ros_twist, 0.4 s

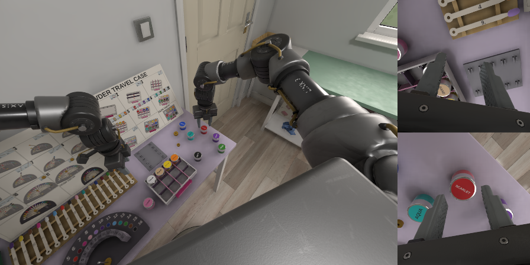R 599 -275 66, -1 0 -100, -21 -98 0, 46. L 483 119 124, 0 0 -100, 99 -12 0, 46. Base. Camera 120 -30 675, 57 -25 -78, -41 -91 0

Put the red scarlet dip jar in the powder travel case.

right_twist: {linear: {x: 0.002, y: 0.001, z: -0.005}, angular: {x: 0.00, y: 0.00, z: 0.00}}
right_gripper: {position: 0.046}
left_twist: {linear: {x: -0.003, y: 0.261, z: 0.060}, angular: {x: 0.00, y: 0.01, z: 0.29}}
left_gripper: {position: 0.046}
cmd_vel: {linear: {x: 0.000, y: 0.000}, angular: {z: 0.000}}
